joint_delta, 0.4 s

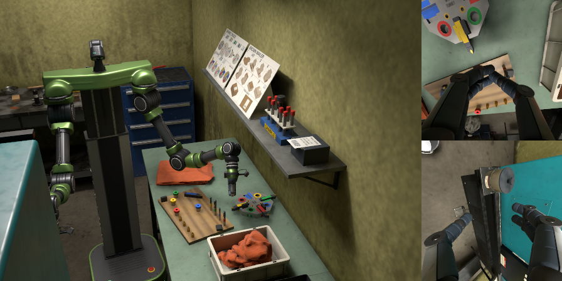R joints 10 42 73 0 -113 -5, 777 -342 228, 67 -7 -74, 73 -7 67, 70, tips 0 -44 146, 12 43 147, -12 43 147. L joints 40 27 94 34 -97 132, 545 530 182, 0 1 -100, 94 -34 -1, 0, tips 0 3 144, 12 -4 146, -12 -4 145. Torso joints 657. Base. Camera 2133 -184 1386, -83 31 -46, 36 93 -1

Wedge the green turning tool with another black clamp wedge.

R500500501500499500501t500499500i500501500m500501500 L504461540514541452507t500513502i500488501m500487501 B500500500
